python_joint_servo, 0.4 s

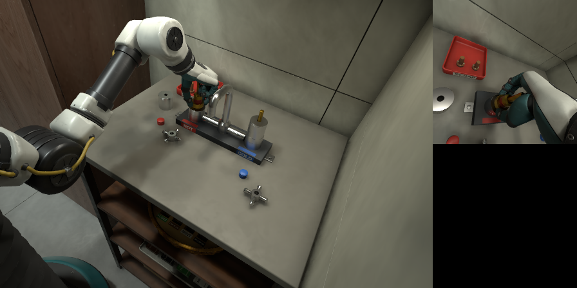R joints 37 0 84 -18 -86 27, 602 -283 79, 0 1 -100, 86 -51 0, 26, tips 15 27 124, 24 67 125, 7 68 125, -10 41 58, -21 40 52. Torso joints 353. Base. Camera 73 -540 500, 68 23 -70, 43 -90 11
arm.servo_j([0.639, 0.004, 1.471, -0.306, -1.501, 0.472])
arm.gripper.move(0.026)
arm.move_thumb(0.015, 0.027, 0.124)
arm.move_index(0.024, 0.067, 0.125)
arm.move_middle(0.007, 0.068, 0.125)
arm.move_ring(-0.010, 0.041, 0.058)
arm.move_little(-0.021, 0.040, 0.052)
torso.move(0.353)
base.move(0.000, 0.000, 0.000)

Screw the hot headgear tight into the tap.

arm.servo_j([0.798, -0.095, 1.119, -0.702, -1.679, 1.180])
arm.gripper.move(0.011)
arm.move_thumb(0.016, 0.034, 0.122)
arm.move_index(0.023, 0.063, 0.124)
arm.move_middle(0.006, 0.064, 0.124)
arm.move_ring(-0.010, 0.042, 0.057)
arm.move_little(-0.021, 0.041, 0.051)
